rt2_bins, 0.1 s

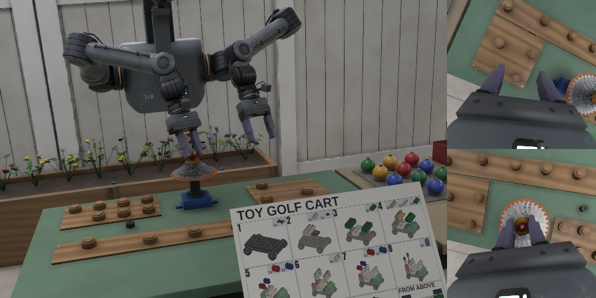R 591 16 167, 45 16 -88, 34 -94 0, 31. L 557 246 182, 47 12 -88, 26 -97 0, 68. Base. Camera 1991 -170 581, -94 19 -28, 21 97 -6

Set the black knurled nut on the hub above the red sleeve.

0 125 126 133 128 128 128 172 128 128 128 128 128 128 70 128 128 128
